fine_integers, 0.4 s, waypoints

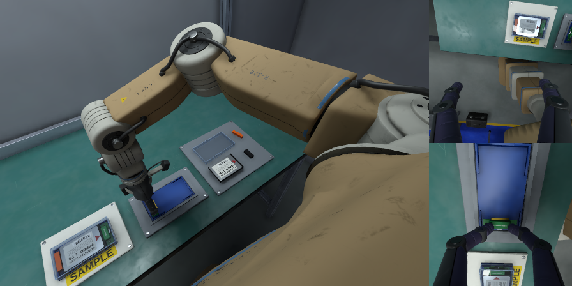R 383 -100 34, 0 0 -100, -99 15 0, 22, tips 0 -19 146, 0 20 147. L 283 214 272, 0 0 -100, 0 -100 0, 126, tips 0 75 146, 0 -74 147. Base. Camera 74 -54 578, 47 -47 -75, -70 -71 0
38252,-9981,3354,-20439,23835,42,2230,0,-1908,14587,0,1982,14679,28332,21386,27156,-31414,0,27,12610,0,7455,14602,0,-7402,14656,0,0,0

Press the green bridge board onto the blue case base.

38145,-9967,2939,-20439,23832,33,765,0,-1053,14301,0,671,14249,28347,21395,27143,-31419,-1,30,12610,0,7455,14602,0,-7402,14657,-3,1,-1
